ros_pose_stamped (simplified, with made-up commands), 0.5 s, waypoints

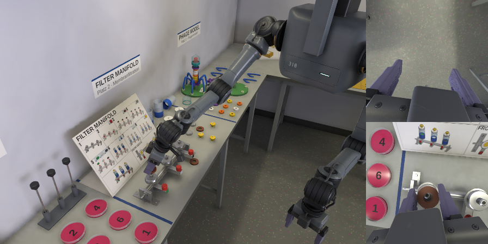R 692 -272 137, 27 -34 -90, -78 -63 1, 43. L 438 275 61, 0 0 -100, 0 -100 0, 94. Base. Camera 1116 437 904, -54 -63 -56, -76 65 0
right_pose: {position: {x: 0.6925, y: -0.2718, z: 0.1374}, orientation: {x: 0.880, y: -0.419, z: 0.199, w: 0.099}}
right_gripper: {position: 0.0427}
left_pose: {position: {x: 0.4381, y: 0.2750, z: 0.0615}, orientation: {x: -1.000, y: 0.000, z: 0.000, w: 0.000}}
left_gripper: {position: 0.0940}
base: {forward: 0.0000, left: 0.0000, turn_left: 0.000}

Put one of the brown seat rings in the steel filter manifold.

right_pose: {position: {x: 0.6945, y: -0.2705, z: 0.1332}, orientation: {x: 0.880, y: -0.419, z: 0.200, w: 0.097}}
right_gripper: {position: 0.0315}
left_pose: {position: {x: 0.4377, y: 0.2747, z: 0.0613}, orientation: {x: -1.000, y: 0.000, z: 0.000, w: 0.000}}
base: {forward: 0.0001, left: 0.0000, turn_left: 0.000}
